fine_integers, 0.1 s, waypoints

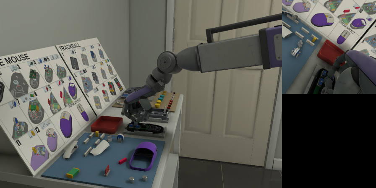R 749 38 30, -4 1 -100, 98 19 -4, 0, tips 18 38 104, 20 56 103, 7 32 71, -8 29 64, -17 31 56. Base. Camera 338 726 371, 48 -83 -29, -87 -50 1
74869,3805,2956,-19672,-23947,243,0,1787,3753,10391,2004,5635,10339,656,3198,7056,-789,2854,6418,-1715,3108,5645,0,0,0

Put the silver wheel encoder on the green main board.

74767,3809,1984,-19662,-23944,266,33,1800,4258,10153,2055,5171,10095,654,3130,7121,-804,2859,6281,-1571,3019,5813,-48,37,0
